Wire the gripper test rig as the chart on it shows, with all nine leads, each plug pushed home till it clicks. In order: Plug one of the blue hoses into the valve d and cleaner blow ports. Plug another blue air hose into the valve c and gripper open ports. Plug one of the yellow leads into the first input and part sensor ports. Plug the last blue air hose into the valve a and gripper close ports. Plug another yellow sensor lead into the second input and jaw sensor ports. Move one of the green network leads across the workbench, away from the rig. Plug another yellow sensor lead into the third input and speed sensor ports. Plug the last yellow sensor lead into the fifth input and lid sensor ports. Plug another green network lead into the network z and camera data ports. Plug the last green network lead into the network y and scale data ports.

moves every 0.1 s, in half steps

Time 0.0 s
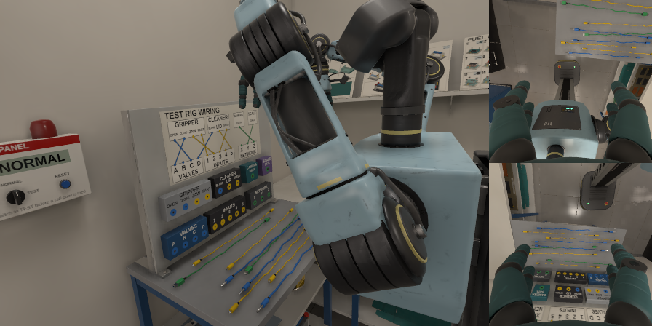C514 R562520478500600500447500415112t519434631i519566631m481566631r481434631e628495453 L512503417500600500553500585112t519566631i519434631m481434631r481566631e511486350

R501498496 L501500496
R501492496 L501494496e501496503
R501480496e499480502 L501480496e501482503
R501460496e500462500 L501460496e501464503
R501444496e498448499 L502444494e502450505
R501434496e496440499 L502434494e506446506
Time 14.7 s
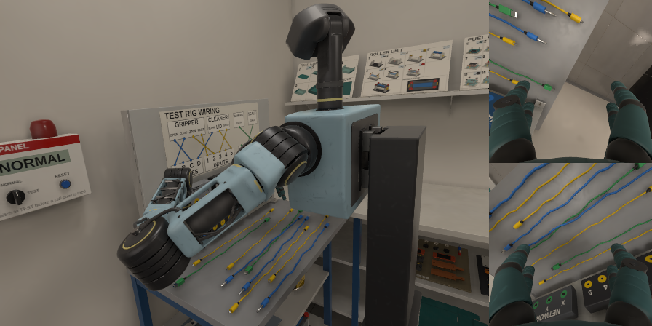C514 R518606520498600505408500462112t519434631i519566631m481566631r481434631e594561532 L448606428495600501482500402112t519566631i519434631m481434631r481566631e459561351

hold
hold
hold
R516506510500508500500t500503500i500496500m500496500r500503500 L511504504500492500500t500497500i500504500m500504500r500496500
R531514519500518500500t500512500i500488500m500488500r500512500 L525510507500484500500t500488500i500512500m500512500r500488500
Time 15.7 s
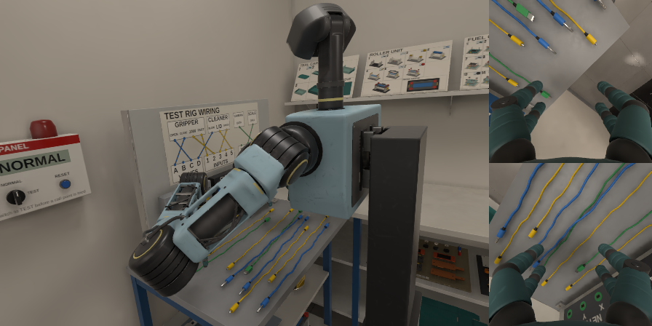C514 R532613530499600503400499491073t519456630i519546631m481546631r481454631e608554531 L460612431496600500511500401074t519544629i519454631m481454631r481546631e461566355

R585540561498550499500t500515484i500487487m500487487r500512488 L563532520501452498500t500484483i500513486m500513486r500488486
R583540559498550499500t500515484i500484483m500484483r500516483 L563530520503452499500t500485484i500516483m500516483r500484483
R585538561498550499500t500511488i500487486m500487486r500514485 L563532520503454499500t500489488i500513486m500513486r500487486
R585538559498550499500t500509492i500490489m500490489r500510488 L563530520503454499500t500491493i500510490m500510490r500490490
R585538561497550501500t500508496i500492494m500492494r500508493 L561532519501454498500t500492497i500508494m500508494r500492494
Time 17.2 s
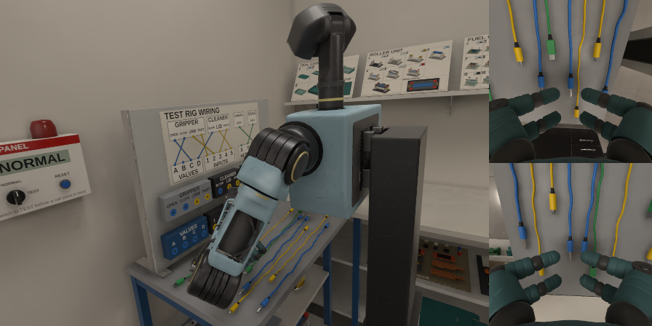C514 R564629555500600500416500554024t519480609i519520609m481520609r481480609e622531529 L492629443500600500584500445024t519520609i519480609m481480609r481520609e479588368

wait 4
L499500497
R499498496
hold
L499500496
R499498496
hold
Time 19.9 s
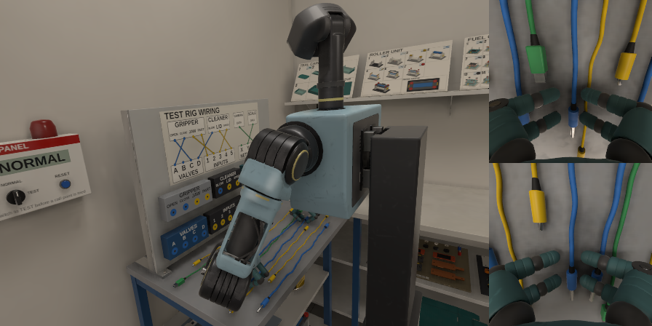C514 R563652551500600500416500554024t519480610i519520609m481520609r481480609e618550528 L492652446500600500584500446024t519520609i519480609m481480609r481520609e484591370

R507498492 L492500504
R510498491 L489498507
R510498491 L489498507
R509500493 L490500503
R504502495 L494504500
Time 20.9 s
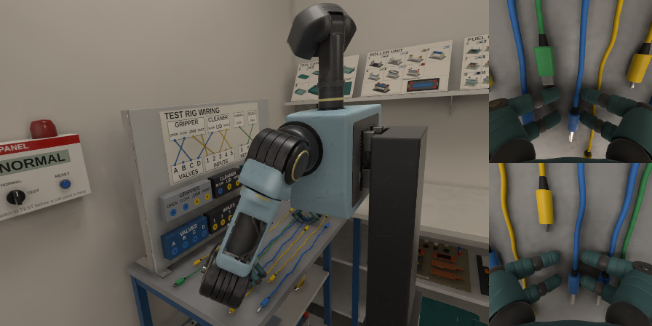C514 R564654550500600500416500554024t519480609i519520609m481520609r481480609e619550527 L490654448500600500584500446024t519520609i519480609m481480609r481520609e484591372

hold
hold
R501506498t500505500i500495500m500495500r500505500 L499506497t500495500i500505500m500505500r500496500
R501508498 L499508497
R501510498t500505500 Lr500496501
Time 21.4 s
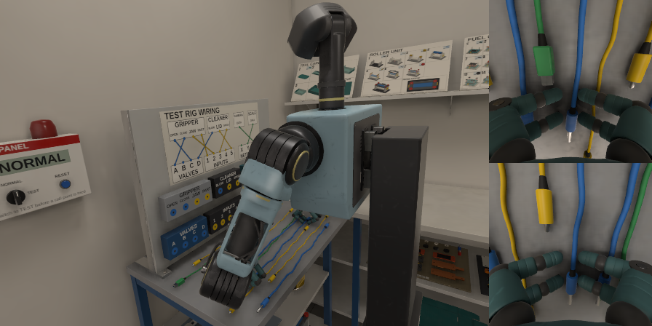C514 R565654550500600500416500554015t519484608i519516608m481516608r481484608e619550527 L490654447500600500584500446016t519515608i519484608m481484608r481517608e484591372

Rt500504501i500496501m500496501r500504501 L499510497t500496501i500504501m500504501r500496501
Rt500504501i500496501m500496501r500504501 Lt500496501i500504501m500504501r500496501
Rt500504501i500496501m500498501r500504501 Lt500496501i500504501m500504501r500496501
Rt500504501i500496501m500501501r500499501 Lt500496501i500504501m500499501r500501501
Rt500504501i500496501 Lt500496501i500504501m500498501
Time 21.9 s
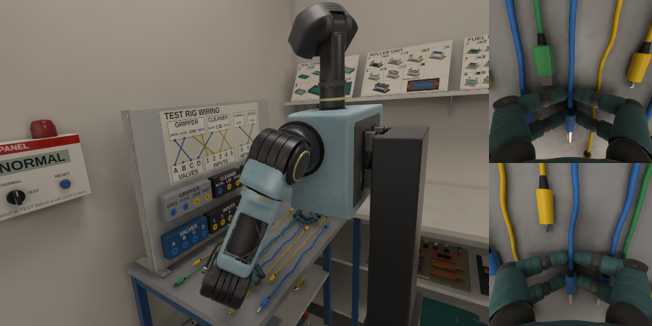C514 R565654550500600500416500554004t519491609i519511608m481514608r481486608e619551527 L491654447500600500584500446004t519510609i519489608m481486608r481514608e484591372

Rt500504501i500496501 Lt500496501i500504501
Rt500505501i500496501 Lt500496501i500504501
Rt500503498i500496497m500495497r500505497 Lt500498498i500504497m500505498r500496498
Rt500508493i500487490m500486491r500514491 L498510499t500492493i500513490m500514491r500487491
Rt500513488i500480482m500480483r500520483 L498510499497500501500t500488488i500519482m500520483r500480483
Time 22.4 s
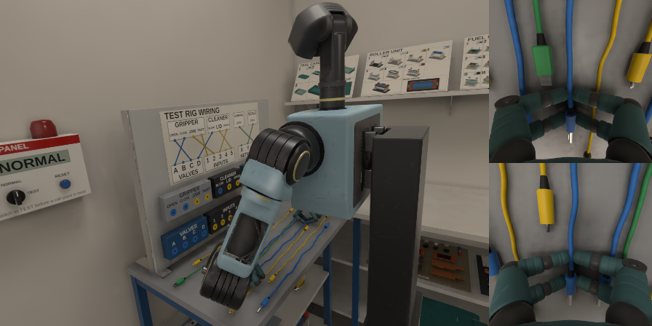C514 R565654550500600500416500554002t519492608i519510608m481513608r481488608e619551527 L491654447500600501584500446002t519508608i519490608m481488607r481513607e484591371

R498506499t500514488i500479481m500480482r500520482 L498506499t500486488i500520481m500519482r500480482
R498494499i500480482r500519483 L498494499t500487489i500519483m500519484r500481484e490496503
R498478499t500513489 L498478499m500518484
R499456497 L500456500
R499438496 L503438499
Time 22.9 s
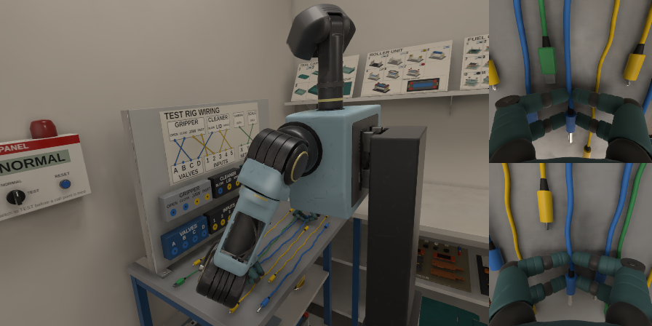C514 R564651550500600500416500554000t519492608i519509607m481512607r481489607e619548528 L490650448500600500584500446001t519508607i519491607m481489607r481512607e483590372

R499436491 L503436499
R499444491 L504446499
R499464496 L502466501
R499480497
hold
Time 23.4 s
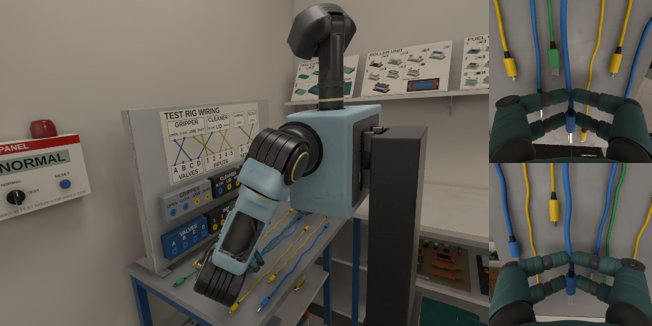C514 R564642550500600500416500554000t519492608i519509607m481512607r481489607e621541529 L491642448500600500584500446001t519508607i519491607m481489607r481512607e481589372

L501498498
R501498496
hold
R496492494500496500500 L500494500500504500500
R487480489500488500500 L496484505500512500500
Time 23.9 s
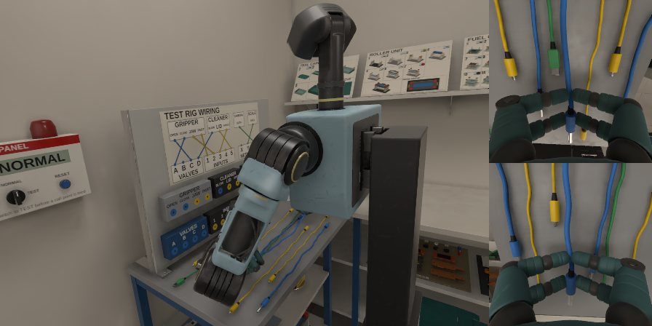C514 R564641549500600500416500554000t519492608i519509607m481512607r481489607e621540529 L491641448500600500583500445001t519508607i519491607m481489607r481512607e481589372

R472462484500478500500 L493468514500524500500
R458444475500468500500 L488454521500536500500
R447430471500460500500 L485444524500544500500
R444424468500456500500 L482440528499548502500
R442422467500454500500 L482438528499550502500
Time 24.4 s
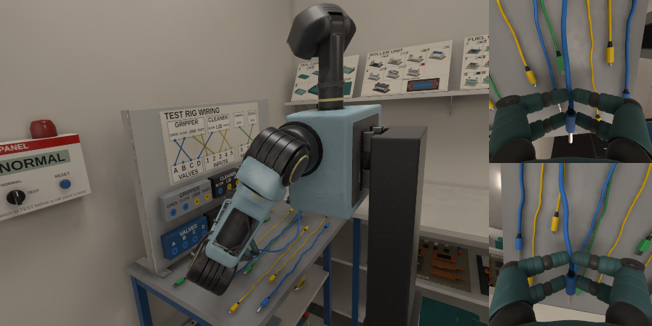C514 R555630545500600500405500532000t519492608i519509607m481512607r481489607e621538529 L488632453499600500566500425000t519508607i519491607m481489607r481512607e477587377

R442420467500454500500 L483436530499550502500
R442420467500454500500 L483436530500552500500
R442420467500454500500 L482436528500552500500e463464540
R442420467500454500500 L480436527500550500500e453452539
R442420467500454500500 L480436527499550502500e442436539
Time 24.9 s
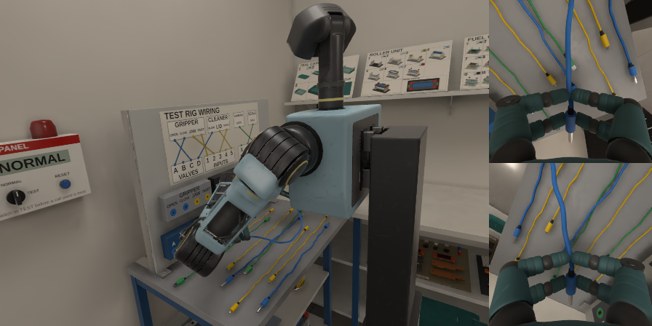C514 R544615539500600501400500504000t519492608i519508607m481512607r481489607e618541530 L485620459499600500539500408000t519508607i519492607m481489607r481512607e470581385

R440424466498454499500 L480436527501550503500e437426540
R437430463498452499500 L480436527499550502500e443422537
R432440459498452499500 L477438530500550500500e456432535
R428446456500452500500 L477442534500550500500e470442538
R425452453500454500500 L475448540500550500500e472438539
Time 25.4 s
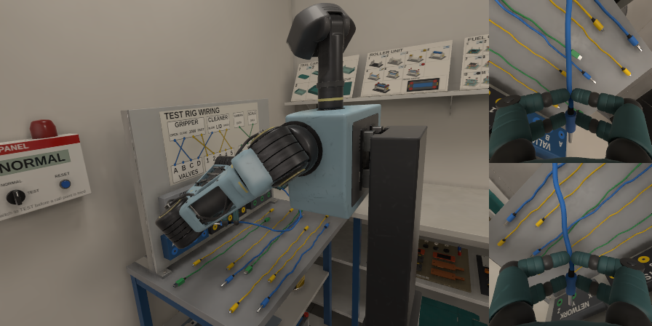C514 R530601531500600500405500468000t519492608i519508607m481512607r481489607e608551532 L480607466497600501501501400000t519508607i519492607m481489607r481512607e459567393

R424454450500454500500i500482483 L475450542500550500500e477440541
R422454450500454500500e405526511 L473452546500550500500
R422456450500454500500e406504514 L473452546502550501500
R422454450499454502500e407484516 L473452546501550503500
R422454451499454502500e408472515 L473452546501550503500
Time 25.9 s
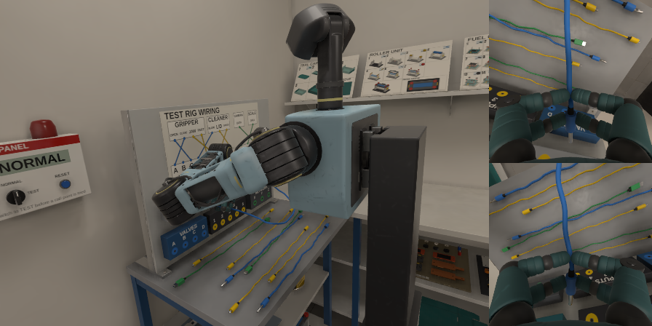C514 R515592522500600500420500440000t519492608i519508607m481512607r481489607e589556535 L474598476497600501467500406000t519508607i519492607m481489607r481512607e456557401

R423454452499454502500e409462513 L472460545501550503500
R423454452500454500500e410456509 L471470547501550503500
R436462459500460500500e424456505 L475508540501542503500
R457472472500472500500e450462504 L483558526502530505500
Re476476502 L494606513504516506500
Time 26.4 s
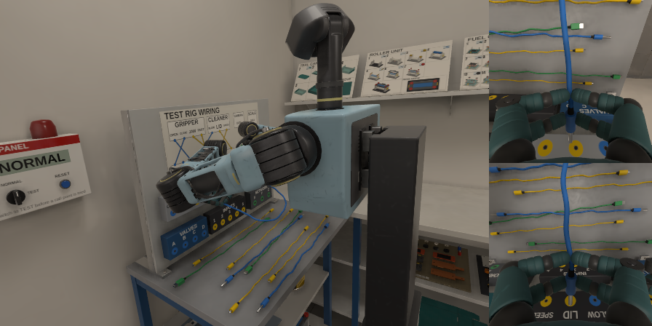C514 R502585514501600500439501421000t519492608i519508607m481512607r481489607e573548536 L469599484496600502441500419000t519508607i519492607m481489607r481512607e457552408

L499632502506506506500
R499498496 L503644499506502506500r500481483e524564485
L502648494506500506500
R499498497499500502500 L496638499506500506500
L485618505
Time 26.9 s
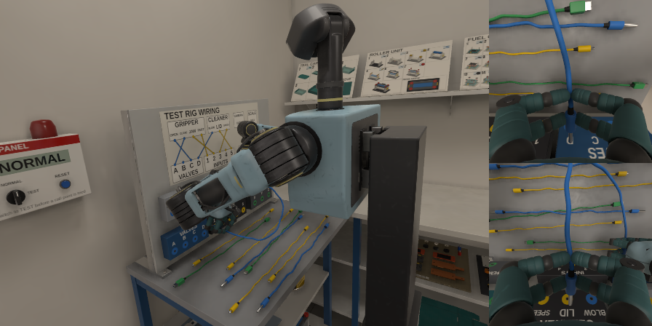C514 R501585514500600500440500420000t519492608i519508607m481512607r481489607e572546536 L468626485492600505440500420000t519508608i519492607m481489607r481512607e462563406

L476588513
L470558519
L475532517
L484516509
hold
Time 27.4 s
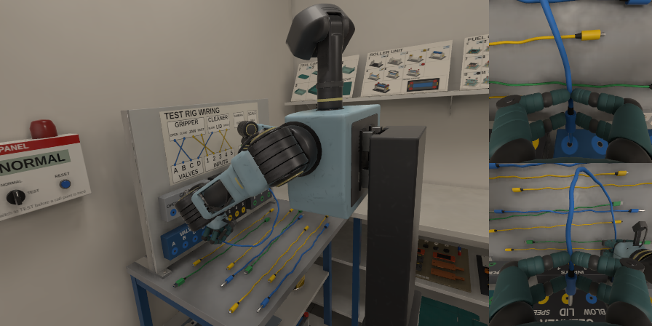C514 R501585514500600499440499420000t519492608i519508607m481512607r481489607e572546536 L464636488492599506440500420000t519508608i519492607m481489607r481512607e466566409

hold
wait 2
L499498497
L497498501
L494500504
L494500506
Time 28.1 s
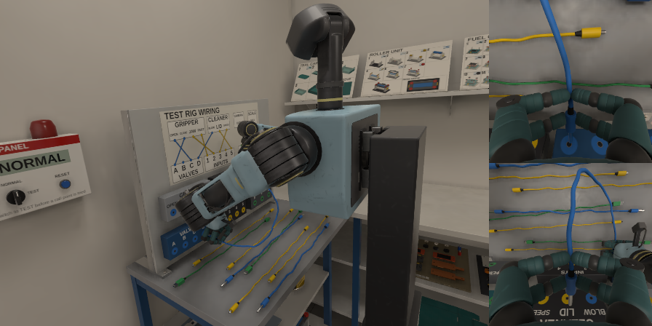C514 R501585514500600499440499420000t519492608i519508607m481512607r481489607e572546536 L463636489491599506440500420000t519508608i519492607m481489607r481512607e467566410

L494500506502500501500
L494500506
L494500506
L492498504
L493498502
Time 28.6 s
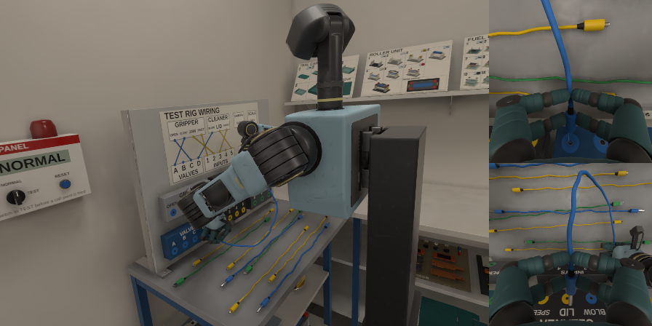C514 R501585514500600499440499420000t519492608i519508607m481512607r481489607e572546536 L461637490491599507440500420000t519508608i519492607m481489607r481512607e467565411

L493496502
L496494501
L496492501
L496490501
L495492502
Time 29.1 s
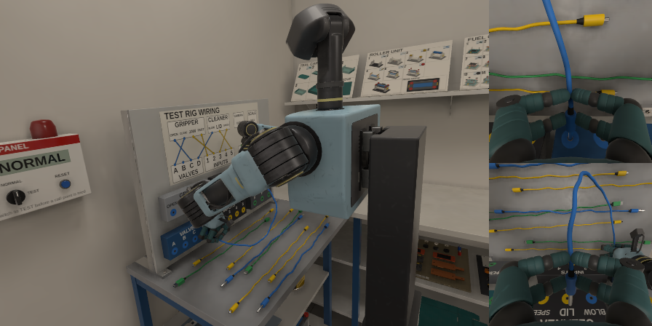C514 R501585514500600499440499420000t519492608i519508607m481512607r481489607e572546536 L460636491491599507440500420000t519508608i519492607m481489607r481512607e467565412

L492494504
L492496506
L489496507
L487496508
L484498509
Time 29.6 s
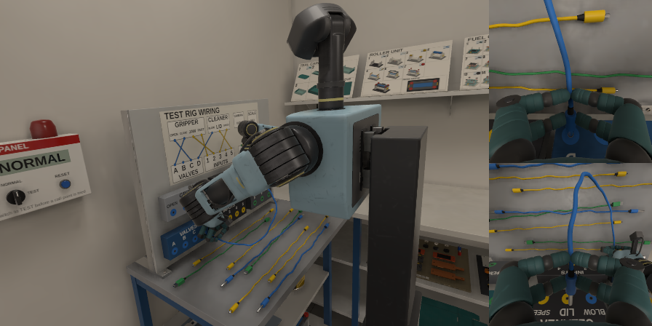C514 R501584514500600500440499420000t519492608i519508607m481512607r481489607e572546536 L459635492491599507440500420000t519508607i519492607m481488607r481512608e468564414

L482498509
R501500498 L487498508
L482498509
L481498512
L478498514
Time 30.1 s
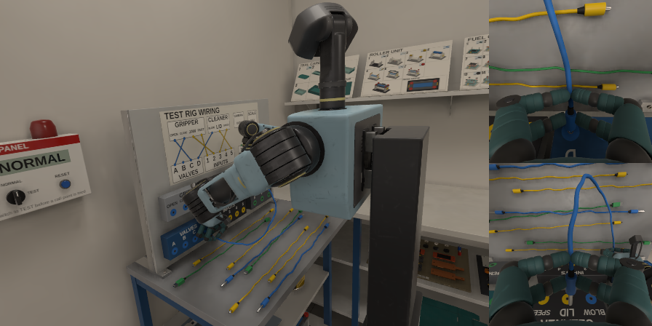C514 R502584514500600500440499420000t519492608i519508607m481512607r481489607e572546536 L458635493491599507440500420000t519508607i519492607m481488607r481512608e469563416

L478500514
L482500510
L485498507
L485500507
hold
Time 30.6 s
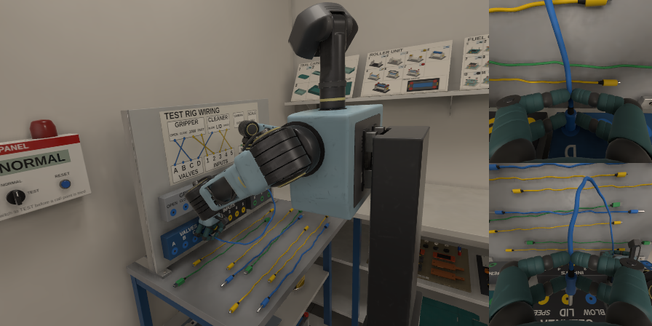C514 R502584513500600500440499420000t519492608i519508607m481512607r481489607e572546536 L456635495491599507440500420000t519508607i519492607m481489607r481512608e471562418

hold
hold
hold
L496498501t500488491i500516486m500517486r500482485
L501498496500500500500t500496496i500508494m500509493r500489492
L502498494t500506500i500496500m500499500r500500499
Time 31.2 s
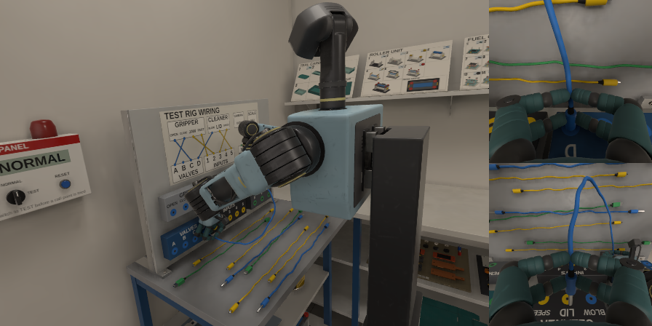C514 R502584514500600500440499420000t519492608i519508607m481512607r481489607e572546536 L456635495491599508440500420000t519508608i519492607m481488607r481513608e470563417

Lt500510502i500490503m500494502r500505501
Lt500510502i500489503m500493502r500506501
L504496495i500491503m500494502r500505501
L512478489t500502500i500496501
L521462482t500499500i500499500m500499500r500501500
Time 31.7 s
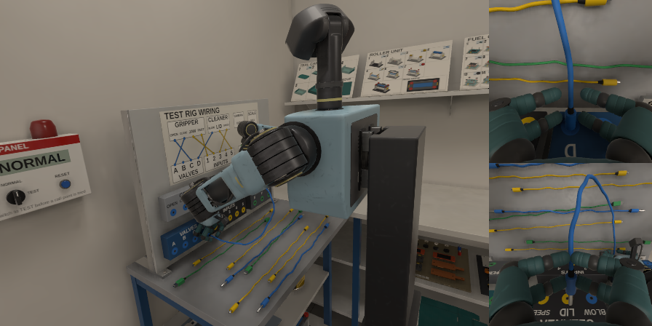C514 R501585514500600499440499420000t519492608i519508607m481512607r481489607e572546536 L456635495491599507440500420022t519519609i519481609m481481610r481519609e469563416

L545456463499500497500t500499500i500501500m500501500
L566458445496500494500r500499500e469502455
L563438446493500491500
L546408459491500490500
L524380479493500491500
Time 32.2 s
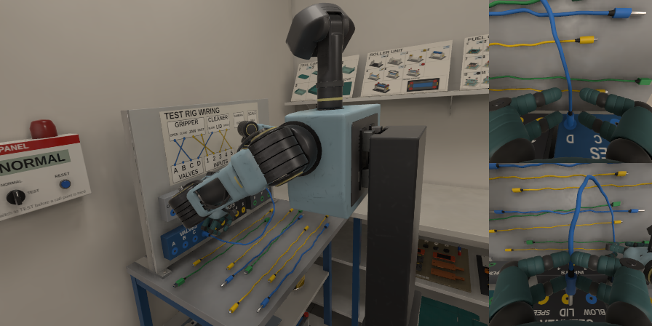C514 R501585514500600499440499420000t519492608i519508607m481512607r481489607e573546536 L466623487494600505440501420020t519518609i519482609m481482610r481518609e463562408

L512366489
L504360495
L502360494497500497500
L501366479497500497500
R498500495 L500378458495500496500e470444488
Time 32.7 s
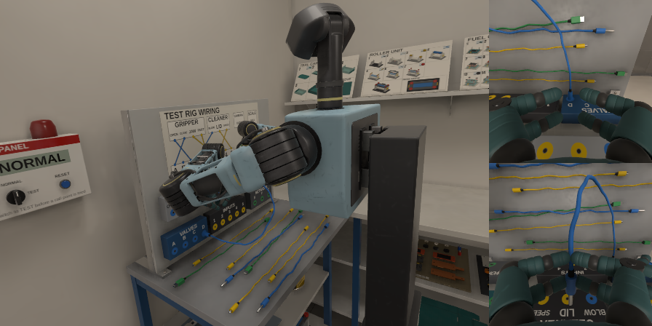C514 R501585514500600499440499420000t519492608i519508607m481512607r481489607e573546536 L467597485497600503440501420020t519518609i519482609m481482610r481518609e458553408

R484506490 L498408425495500496500e454438450
R466516482503498499500 L494438401495500496500e449444423
R440530473503496499500 L495464399e457462417
R421542470503494499500 L494478413496500494500e469472430
R420554481 L496490444e483482458
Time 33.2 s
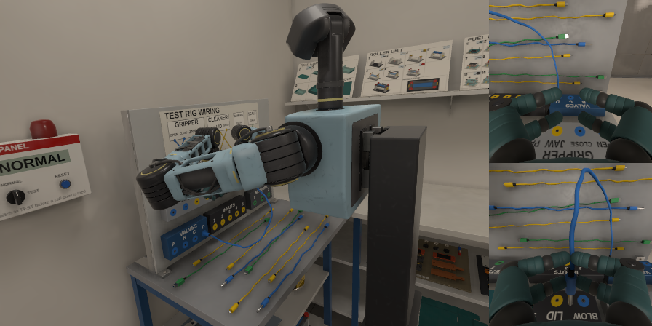C514 R493589511501600500441501419000t519492608i519508607m481512607r481489607e565548534 L467584469498600502440501420020t519518609i519482609m481482610r481518609e450544395

R431558497 L500494470
R447552513501498503500
R461540520
R478522516
R488510509
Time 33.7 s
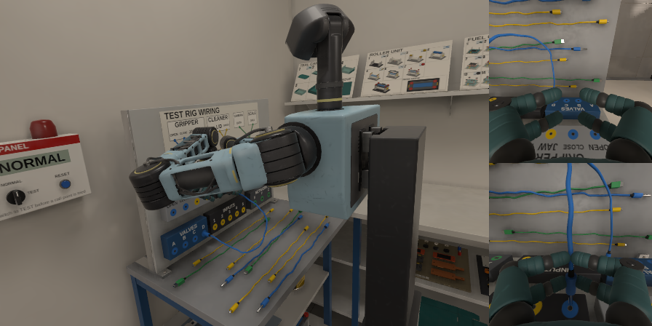C514 R482598513501600500443501418000t519493608i519508607m481512607r481489607e556551529 L467583466500600501440500420020t519518609i519482609m481482610r481518609e449543392

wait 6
R503498499 L503500499
hold
hold
hold
L503498499
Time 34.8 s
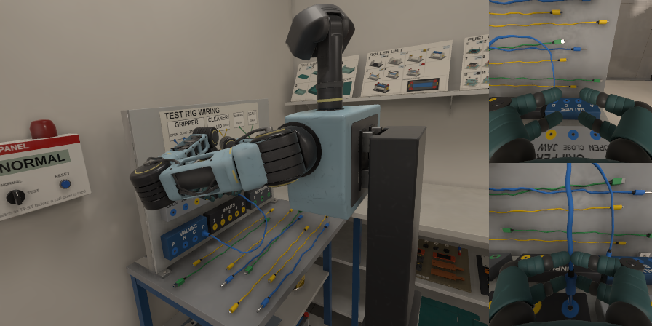C514 R482599513500600501443501418000t519493608i519508607m481512607r481489607e556551529 L467583466500600500440500420020t519518609i519482609m481482610r481518609e449543393

R500498500
R497498501497502501500
R495496502
R494498504
R494498504
R494498504
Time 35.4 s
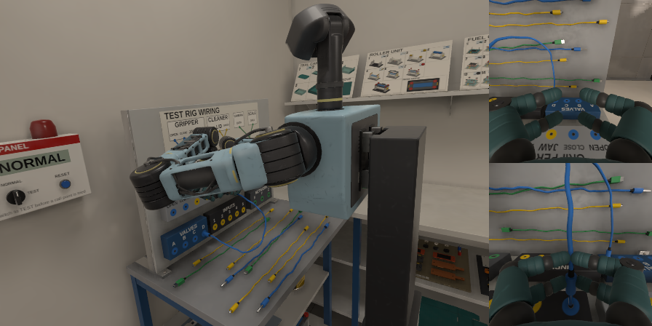C514 R480598514500600499442499418000t519492608i519508607m481512607r481489607e555551529 L467583466500600500440500420020t519518609i519482609m481482610r481518609e449543393

R494498504
R494498504
R492498506
R492498506
R491498507
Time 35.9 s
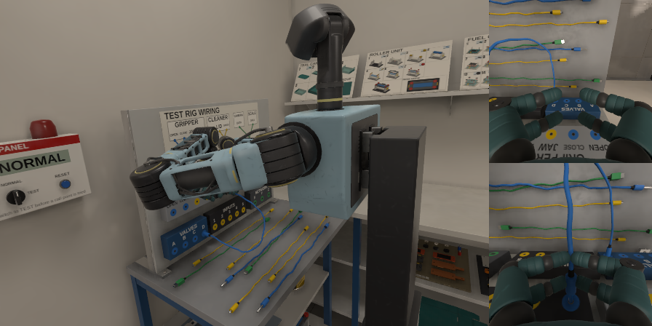C514 R479598515500600499442500418000t519492608i519508607m481512607r481489607e554550529 L467583466500600500440500420020t519518609i519482609m481482610r481518609e449543393

R491500507
R491500507
R488500509
R488500511
R486500510
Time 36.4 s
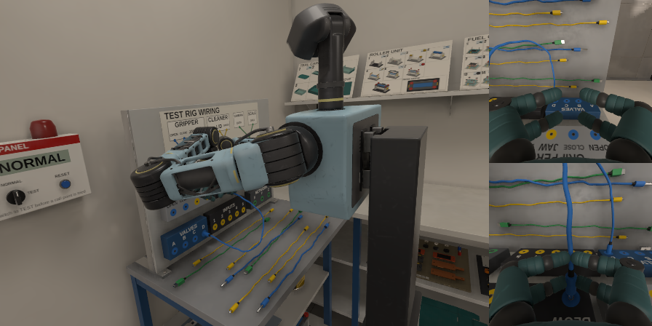C514 R477598517500600499442499418000t519493608i519508607m481512607r481489607e552550528 L467583466500600500440500420020t519518609i519482609m481482610r481518609e449543393

R488498509
R488498511
R485498512
R482500515
R482500515
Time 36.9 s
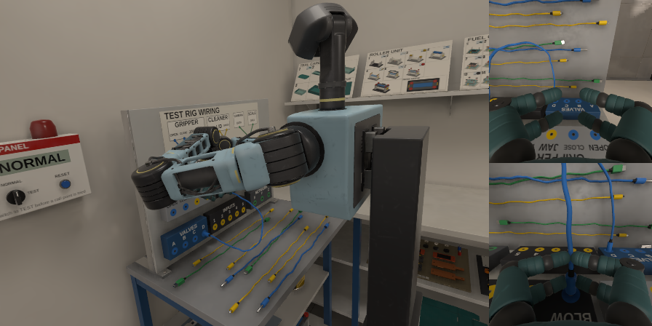C514 R475598518500600500442499418000t519493608i519508607m481512607r481489607e551550527 L467583466500600501440500420020t519518609i519482609m481482610r481518609e449543393

R483500513
R488498509
hold
hold
hold
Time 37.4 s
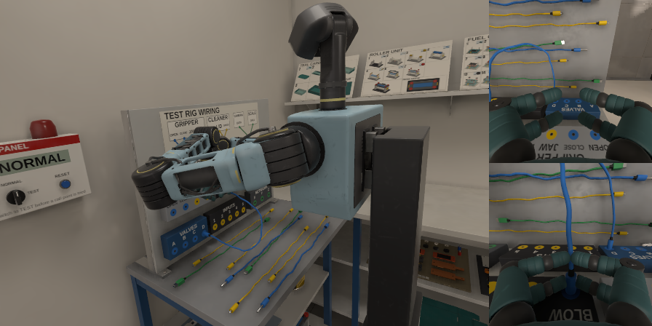C514 R474598519500600500442500418000t519493608i519508607m481512607r481489607e549549526 L467583466500600501440500420020t519518609i519482609m481482610r481518609e449543393

hold
R499500502i500483484m500481483r500518484 L501510498500492500500t500502500i500498500m500498500r500502500
R505498498t500506493i500489490m500487489r500512490 L504520495500482500500
R506498496t500495499i500502499m500499498r500500498 L507534492500468500500
Rt500488501i500511502m500507501r500492502 L513542488500458500500
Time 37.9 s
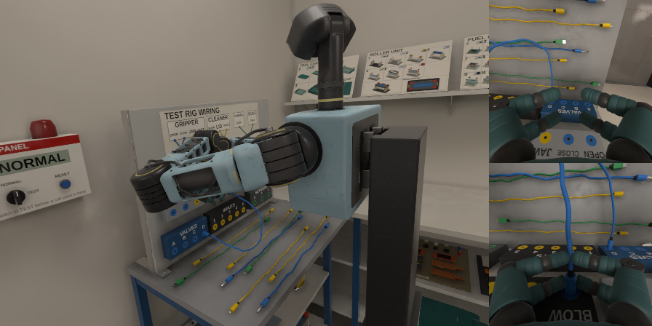C514 R474598519499600500442500418003t519490607i519509607m481513607r481487607e550550527 L467586465500600500449500414024t519520609i519480609m481480610r481520609e449544392

R505498498500500500500t500487502i500513503m500508502r500491502 L518546485500452500500
R507494498i500512502m500508502r500492502 L520548484500450500500
R511474493t500497501i500505501m500504501r500496501 L519550483500450500500
R520454486m500501500r500499500e507478511 L519550483500448500500
R544442465t500501500 L517550483500448500500
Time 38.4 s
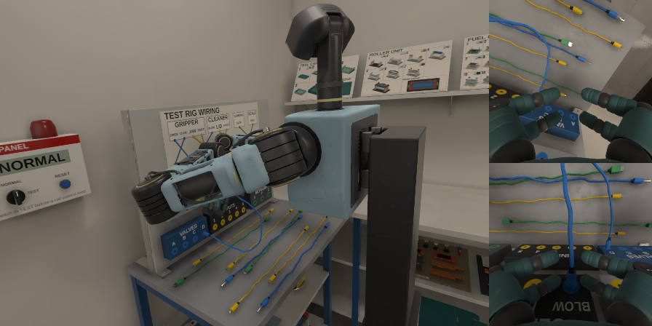C514 R476594518499600500442499418025t519479609i519521609m481521609r481479609e552549528 L471596462500600500482500402024t519520609i519480609m481480610r481520609e450550390

R573448447500502500500 L516550484500448500500
R599466452498512499500 L516552484500450500500
R611490473499524497500 L516550484500450500500
R607514503499538497500 L516550484502448501500
R596532527499546497500 L513550486502448501500
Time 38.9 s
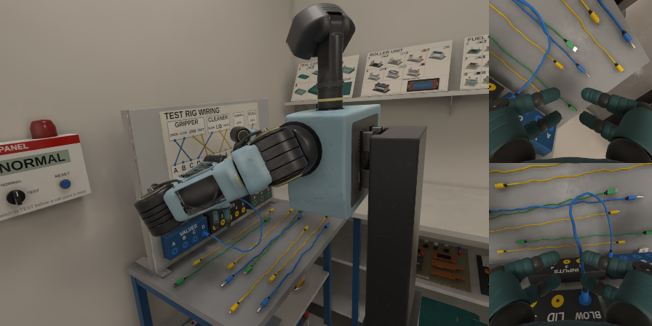C514 R494590512498600500432499427024t519480609i519520609m481521609r481479609e565549534 L474607460500600500518500402024t519520609i519480609m481480610r481520609e452556387

R587542543499550497500 L512552485500448500500
R580546549499550497500 L510552484500450500500
R580546551499550497500 L510552482500450500500
R580546551499552497500 L510550482500450500500
R580546551498552499500 L510550482502448501500e511522487
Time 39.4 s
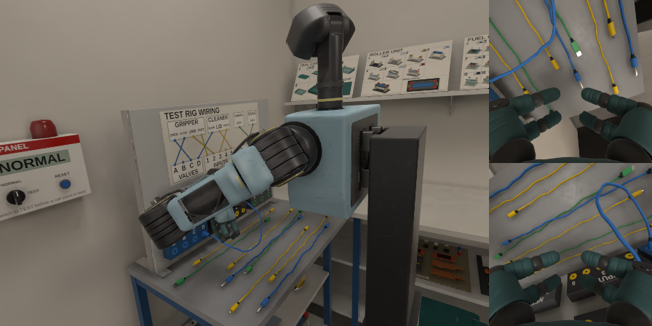C514 R510600523499600500411499455024t519480609i519520609m481521609r481479609e584550537 L476617457500600500551500414024t519520609i519480609m481480610r481520609e454562384

R579546553500552500500 L510550482502448501500
R576546554501550498500 L508550482500450500500
R576546554501550498500 L508548482500452500500
R576544554501550498500 L506542483500458500500
R578544555501552498500 L505532487500468500500
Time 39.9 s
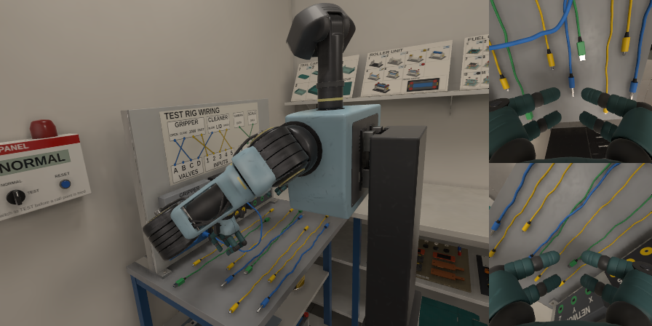C514 R525609534500600500401499489024t519480609i519520609m481521609r481479609e600547536 L477627454500600499576500435024t519520609i519480609m481480610r481520609e457566381

R578544555500552500500 L503520491502480501500
R578546557500552500500
R577546559502550501500
R577544559503550499500
R577544559501550498500
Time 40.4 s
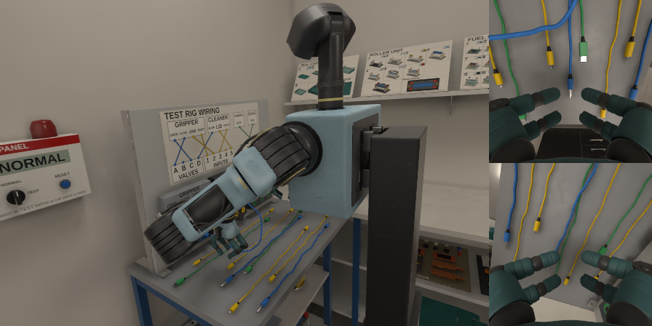C514 R540619546500600500403500525024t519480609i519520609m481521609r481479609e612542533 L477629453500600500580500440024t519520609i519480609m481480610r481520609e458568379

R575544558500552500500
R575544558500550500500
R574542555502548501500 L501498498
R564536548503542499500
R551528535503532499500
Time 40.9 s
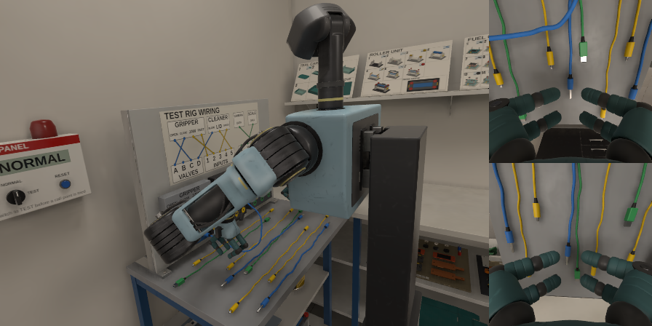C514 R554627558500600500416500555024t519480609i519520609m481521609r481479609e618538531 L478629453500600500580500440024t519520609i519480609m481480610r481520609e458568380

R531516521502520501500
R516506510500510500500
hold
hold
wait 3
R499498496
